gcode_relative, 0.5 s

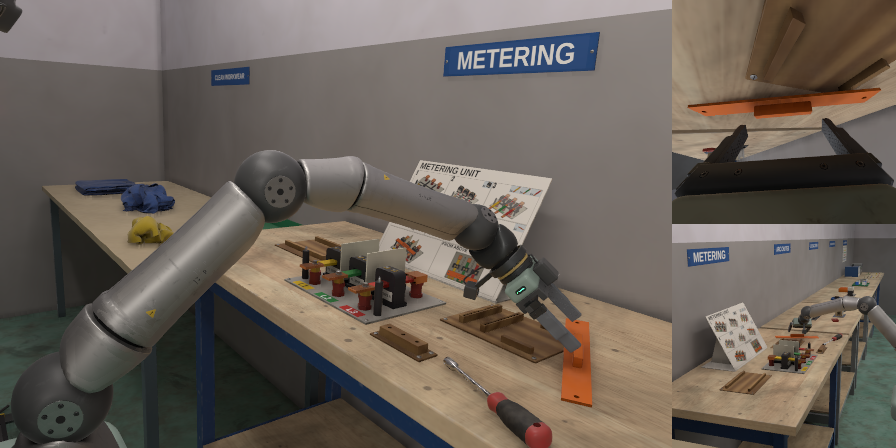R 741 -280 61, 41 -63 -66, 87 50 7, 107. Base. Camera -48 -696 385, 58 79 -21, 81 -58 4

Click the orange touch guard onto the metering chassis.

G91 G1 X6.1 Y-8.6 Z-25.5
